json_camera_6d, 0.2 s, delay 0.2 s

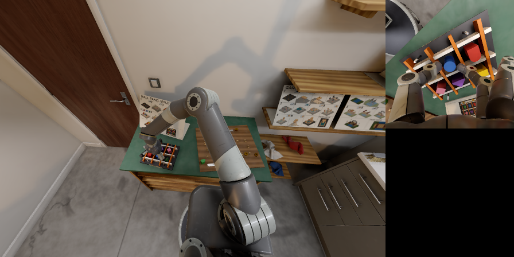R -258 192 942, -3 58 81, -72 -58 38, 35, tips 0 -31 176, 30 118 163, 0 27 178, -30 126 156. Base. Camera 1791, 0 -61 -79
{"arm": {"position": [-0.258, 0.192, 0.942], "rotation": [-0.696, 0.570, -0.437, -0.717, -0.581, 0.385], "gripper": 0.035, "thumb": [0.000, -0.031, 0.176], "index": [0.030, 0.118, 0.163], "middle": [0.000, 0.027, 0.178], "ring": [-0.030, 0.126, 0.156]}, "base": [0.000, 0.000, 0.000]}

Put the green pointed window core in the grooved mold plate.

{"arm": {"position": [-0.213, 0.181, 0.920], "rotation": [-0.708, 0.561, -0.429, -0.706, -0.591, 0.390], "gripper": 0.048, "thumb": [0.000, -0.038, 0.176], "index": [0.030, 0.124, 0.157], "middle": [0.000, 0.034, 0.178], "ring": [-0.030, 0.125, 0.157]}, "base": [0.000, 0.000, 0.000]}
